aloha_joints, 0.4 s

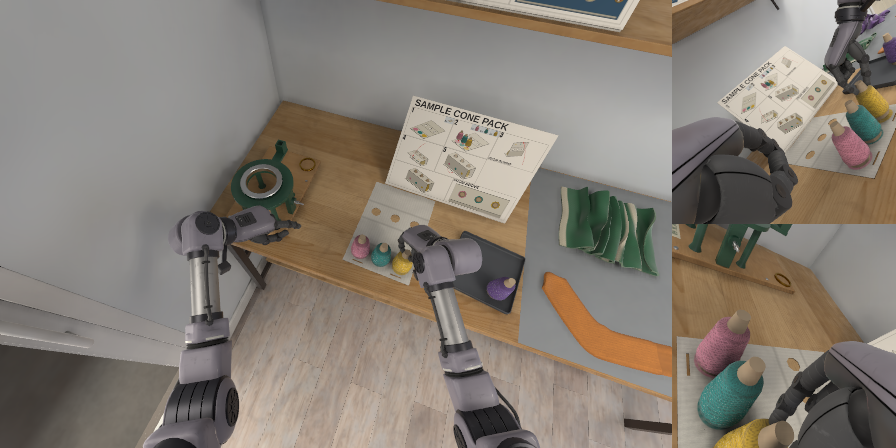R joints 6 4 94 13 -64 -15, 515 -270 101, 0 0 -100, 97 25 0, 7, tips 14 32 124, 22 63 125, 5 44 63, -12 43 56, -28 40 51. L joints 28 -4 76 47 -81 -65, 592 82 178, 12 -28 -95, -35 88 -31, 0, tips 33 -78 95, 26 -110 121, 5 -40 64, -11 -38 59, -27 -36 55. Torso joints 678. Base. Camera 224 -11 892, 47 -8 -88, -18 -98 0
[0.487, -0.063, 1.333, 0.813, -1.405, -1.136, 0.00, 0.033, -0.078, 0.095, 0.026, -0.110, 0.121, 0.005, -0.040, 0.064, -0.011, -0.038, 0.059, -0.027, -0.036, 0.055, 0.105, 0.071, 1.639, 0.231, -1.118, -0.270, 0.07, 0.014, 0.032, 0.124, 0.022, 0.063, 0.125, 0.005, 0.044, 0.063, -0.012, 0.043, 0.056, -0.028, 0.040, 0.051, 0.678, 0.000, 0.000, 0.000]

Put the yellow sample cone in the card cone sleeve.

[0.487, -0.064, 1.333, 0.813, -1.405, -1.136, 0.00, 0.033, -0.078, 0.095, 0.026, -0.110, 0.121, 0.005, -0.040, 0.063, -0.011, -0.038, 0.059, -0.027, -0.036, 0.055, 0.098, 0.072, 1.624, 0.234, -1.096, -0.276, 0.00, 0.017, 0.043, 0.121, 0.021, 0.053, 0.122, 0.005, 0.044, 0.063, -0.012, 0.043, 0.056, -0.027, 0.040, 0.051, 0.678, 0.000, 0.000, 0.000]
